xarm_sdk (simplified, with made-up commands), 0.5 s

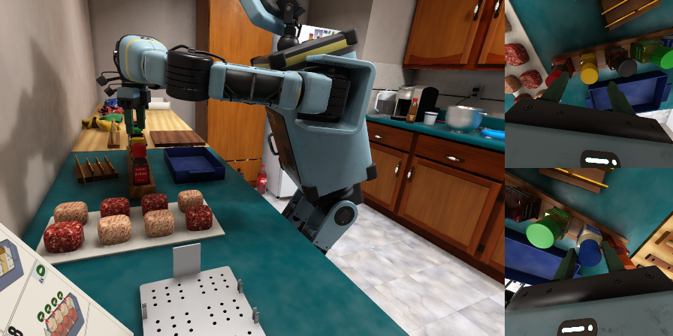R 609 -196 147, 1 -2 -100, 82 -58 2, 48. L 552 28 192, 0 -1 -100, -20 -98 1, 72. Base. Camera 355 932 378, -18 -93 -32, -98 17 7
right.set_servo_cartesian([608.8, -196.2, 147.4, 178.7, 0.7, 54.6])
right.set_gripper_position(370)
left.set_servo_cartesian([552.2, 28.2, 192.0, 179.7, 0.1, -11.7])
left.set_gripper_position(557)
base.move(0.0, 0.0, 0.0)

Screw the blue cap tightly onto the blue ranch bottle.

right.set_servo_cartesian([607.3, -195.8, 146.9, 179.6, 1.3, 111.4])
left.set_servo_cartesian([552.3, 28.1, 191.5, 179.7, 0.2, -11.7])
